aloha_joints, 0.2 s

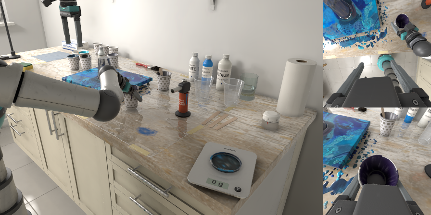R joints 61 22 -71 84 31 -59 47, 594 -3 48, 68 21 -70, 30 -95 0, 65. L joints 130 34 -112 85 -58 95 -134, 427 147 300, 0 0 -100, 0 -100 0, 80. Torso joints 301. Camera -93 -818 510, 66 61 -43, 68 -73 1
[2.266, 0.594, -1.955, 1.478, -1.017, 1.665, -2.343, 1.00, 1.065, 0.380, -1.245, 1.459, 0.542, -1.034, 0.820, 0.81, 0.301]

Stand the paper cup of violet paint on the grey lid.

[2.266, 0.594, -1.954, 1.478, -1.017, 1.665, -2.342, 1.00, 1.091, 0.444, -1.215, 1.541, 0.589, -1.086, 0.805, 0.77, 0.301]
